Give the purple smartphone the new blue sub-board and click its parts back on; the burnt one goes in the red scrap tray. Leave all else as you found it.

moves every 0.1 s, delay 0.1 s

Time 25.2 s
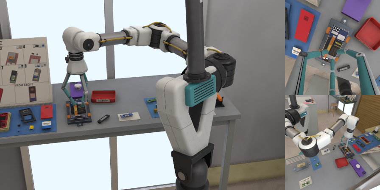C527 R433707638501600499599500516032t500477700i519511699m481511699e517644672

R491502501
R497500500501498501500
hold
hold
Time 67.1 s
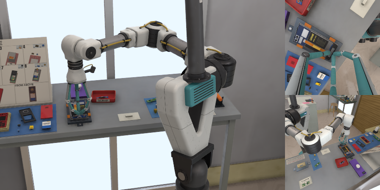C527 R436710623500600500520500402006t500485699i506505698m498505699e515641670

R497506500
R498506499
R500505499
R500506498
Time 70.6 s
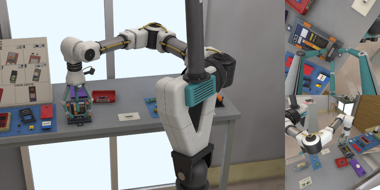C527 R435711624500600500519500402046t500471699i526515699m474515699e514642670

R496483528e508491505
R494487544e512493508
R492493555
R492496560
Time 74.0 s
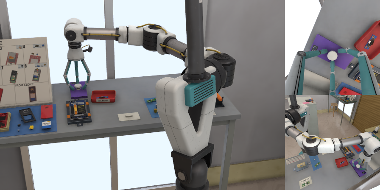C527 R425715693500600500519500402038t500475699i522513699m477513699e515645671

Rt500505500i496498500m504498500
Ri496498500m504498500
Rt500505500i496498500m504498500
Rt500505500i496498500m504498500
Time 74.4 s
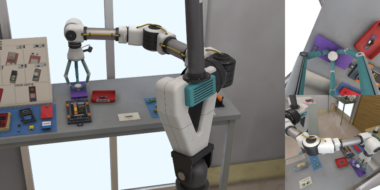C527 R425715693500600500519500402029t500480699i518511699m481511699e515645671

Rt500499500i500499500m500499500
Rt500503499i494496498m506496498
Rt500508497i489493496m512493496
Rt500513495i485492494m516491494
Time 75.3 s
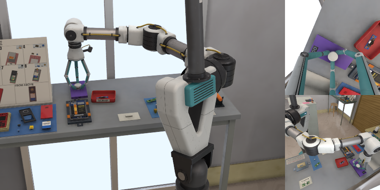C527 R425715694500600500519500402022t500484698i515509698m485509698e515645670

R500492498
R501488497
R502479492
R503471484
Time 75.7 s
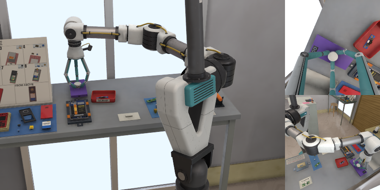C527 R425711693500600500519500402022t500484698i515509698m485509698e515643671

R505471467
R507477450e511489507
R509487438e511492507
R510493432
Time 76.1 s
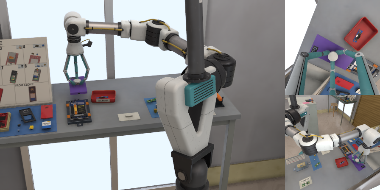C527 R426704679500600500519501402022t500484698i515509698m485509698e519639673

R510497430
R510499430
R510501431
R510503434e495501497
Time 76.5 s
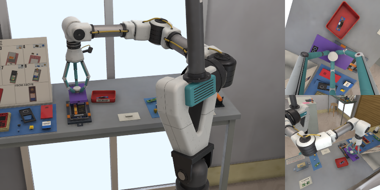C527 R430704654500600501519501402022t500484698i515509698m485509698e520639674

R508508447
R505513463
R503512479
hold
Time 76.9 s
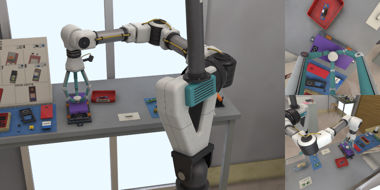C527 R432707642500600500519500402022t500484698i515509698m485509698e519640673

hold
hold
hold
hold
hold
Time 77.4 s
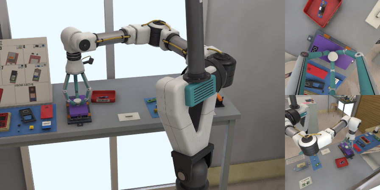C527 R432708642500600500519500402022t500484698i515509698m485509698e518641673

hold
R500499499
Rm513491495
hold
R500499499
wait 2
R500504500
R500507500500501500500
R500509500
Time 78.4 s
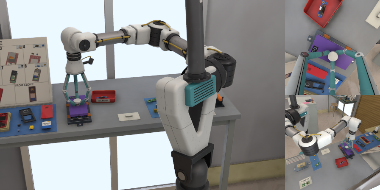C527 R432709642500600500519500402022t500484698i515509698m485509698e519641673

R500508499
R500507499
R500506499
R500506499
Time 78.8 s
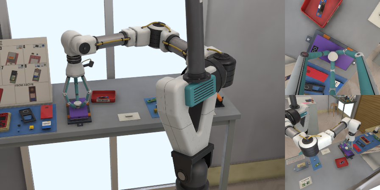C527 R432711642500600500518500402021t500484698i515509698m485509698e519643673

R500509499
R500511499
R500514499
R500515499
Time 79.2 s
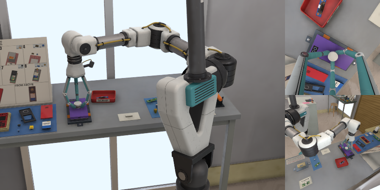C527 R432712642499600500518500402021t500484698i515509697m485509698e519643673

hold
R500509499
R500502499
R500499499
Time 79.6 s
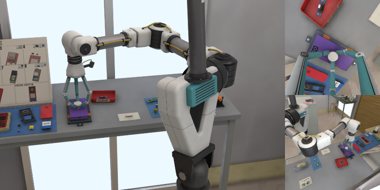C527 R432712642500600500518500402021t500484698i515509697m485510698e518644673

R500497498
hold
Ri487492496m512492496
hold
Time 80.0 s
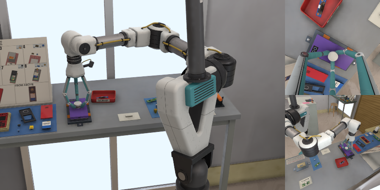C527 R432712642500600500518500402021t500484698i515509698m485509698e518643673

hold
R500498499t500505499i494496498m506496498
Rt500500499i500500499m501500500
Rt500499500i501500500m499500500
Rt500499500i501501500m499501500
Rt500498500i501501500m498501500
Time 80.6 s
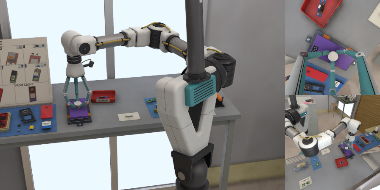C527 R432711642500600500518500402026t500482698i517510698m483511698e519643673

R500498499t500497500i502501500m498501500
R500497499t500490500i508505500m491504500
R500494498t500489501i512506501m490505501
R500484498t500491501i509505501e499490499
R501472497i504502501e501483499
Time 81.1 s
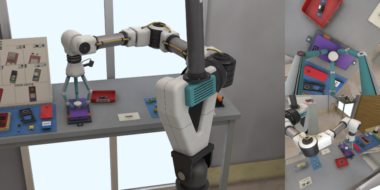C527 R432710642500600500518500402047t500471699i527516699m474515699e519642673

R507458493
R514451487t500499500
R524461479
R529477475
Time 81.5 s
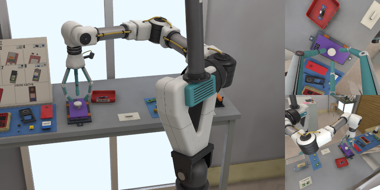C527 R435697640500600500518500402052t500468699i529517700m473516699e521634673

R523492480
R513497488
hold
hold
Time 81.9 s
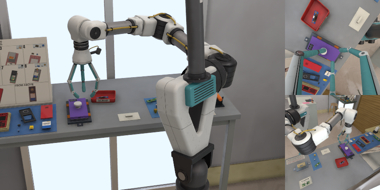C527 R442694634500600500518500402052t500468699i529517700m473516699e523633675

hold
hold
hold
hold
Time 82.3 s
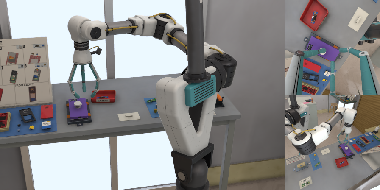C527 R442694634500600500518500402052t500468699i529517700m473516699e523633675

hold
hold
hold
hold
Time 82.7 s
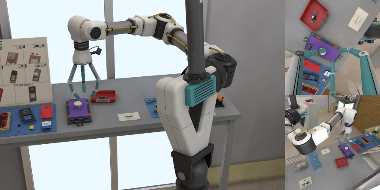C527 R442694634500600500518500402052t500468699i529517700m473516699e523633675

done
